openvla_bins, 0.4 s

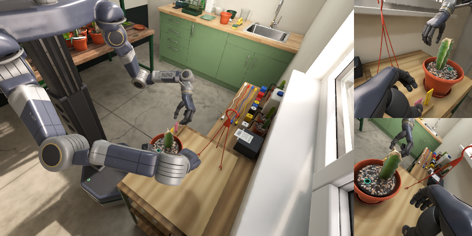R 17 191 626, -8 68 73, 55 -58 60, 48, tips 15 15 124, 21 78 125, 4 79 125, -12 79 122, -28 81 110. L 11 9 858, -52 82 21, -63 -54 55, 35, tips 15 -22 124, 24 -71 125, 6 -72 125, -10 -40 66, -21 -39 60. Base. Camera 769, 9 -68 -73

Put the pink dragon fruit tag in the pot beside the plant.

128 128 128 128 128 128 128 128 128 128 128 128 128 128 128 128 128 128 128 128 128 128 120 144 140 128 128 128 67 127 125 128 128 133 128 128 133 128 128 128 128 128 128 128 128 128 128
